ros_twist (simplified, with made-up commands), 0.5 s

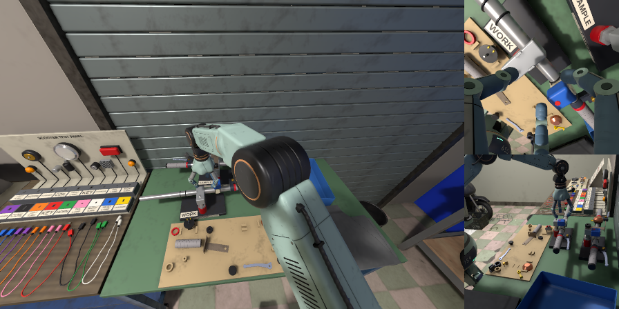R 526 313 191, 0 0 -100, 45 -89 0, 61, tips 0 -42 146, 32 18 146, -32 18 146. Base. Camera 58 207 740, 77 -2 -64, -3 -100 0

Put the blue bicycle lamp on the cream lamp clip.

twist: {linear: {x: -0.007, y: 0.039, z: 0.002}, angular: {x: 0.00, y: 0.02, z: 0.24}}
gripper: {position: 0.062}
thumb: {thumb_x: 0.000, thumb_y: 0.007, thumb_z: -0.001}
index: {index_x: 0.006, index_y: 0.003, index_z: 0.001}
middle: {middle_x: -0.005, middle_y: 0.004, middle_z: 0.001}
cmd_vel: {linear: {x: 0.000, y: 0.000}, angular: {z: 0.000}}
